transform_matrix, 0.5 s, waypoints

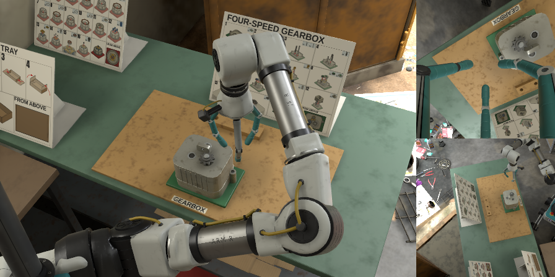R 293 -495 255, 0 0 -100, 98 -22 1, 51, tips 0 -32 200, 28 16 200, -27 16 200. Base. Camera -398 -289 1157, 63 -13 -77, -28 -96 -7
matrix: 0.216 0.976 0.005 0.293 0.976 -0.216 -0.002 -0.495 -0.001 0.005 -1.000 0.255; gripper: 0.051; thumb: 0.000 -0.032 0.200; index: 0.028 0.016 0.200; middle: -0.027 0.016 0.200
base: 0.000 0.000 0.000

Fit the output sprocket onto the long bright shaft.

matrix: 0.217 0.976 -0.001 0.270 0.976 -0.217 -0.007 -0.513 -0.007 0.000 -1.000 0.261; thumb: 0.000 -0.032 0.199; middle: -0.028 0.016 0.200
